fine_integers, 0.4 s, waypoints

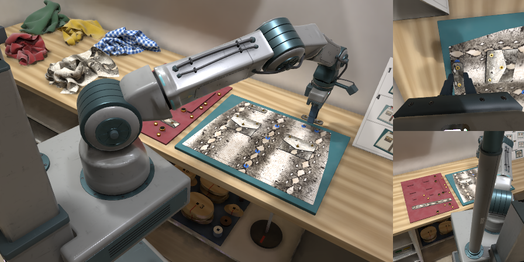R 729 -151 63, 0 0 -100, -98 -19 0, 23. Base. Camera -211 -485 712, 58 53 -62, 70 -72 4
72913,-15137,6268,-24261,19937,7,2327,0,0,0

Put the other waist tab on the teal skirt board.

73042,-15287,4894,-24257,19941,-24,1282,-6,1,0
